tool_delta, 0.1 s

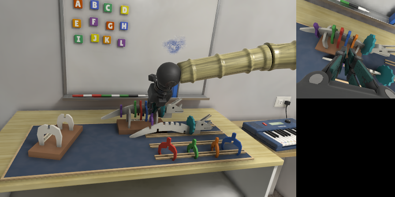R 45 335 856, -17 78 61, 96 0 27, 7. Base. Camera 485, 3 33 94, 100 -8 0

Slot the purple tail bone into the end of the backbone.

R493499510498500503493
